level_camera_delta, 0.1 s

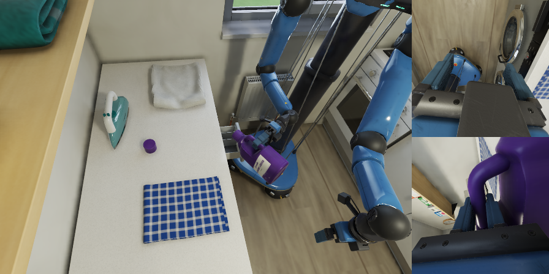R 264 815 490, -77 12 -62, 12 99 4, 24. L 441 722 100, 0 100 0, -100 0 -2, 94. Camera 907, 4 84 54, 100 -5 0

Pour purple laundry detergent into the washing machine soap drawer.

R500498501499500499478 L500499501
